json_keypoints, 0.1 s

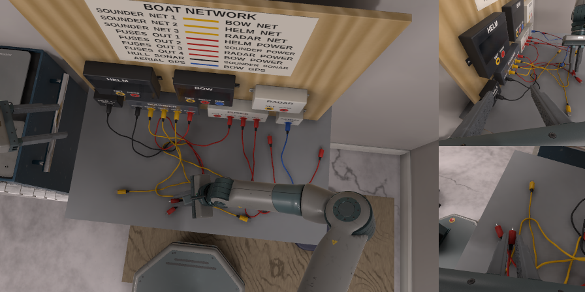R 456 31 51, -10 58 -81, 98 18 1, 15. L 631 379 266, 36 -72 -59, -89 -45 0, 77. Base. Camera 394 -110 1271, 21 2 -98, 11 -99 0
{"right": {"points": [467.6, -38.0, 148.2, 438.4, 28.3, 50.9, 472.7, 34.5, 51.1]}, "left": {"points": [587.6, 465.8, 336.7, 587.6, 357.3, 266.1, 674.4, 400.9, 265.9]}, "base": [0.0, 0.0, 0.000]}

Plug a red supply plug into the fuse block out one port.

{"right": {"points": [467.2, -37.9, 149.2, 445.1, 29.7, 52.1, 464.9, 33.3, 52.1]}, "left": {"points": [587.5, 465.8, 336.8, 587.5, 357.3, 266.1, 674.3, 401.0, 265.9]}, "base": [-0.1, -0.1, 0.000]}
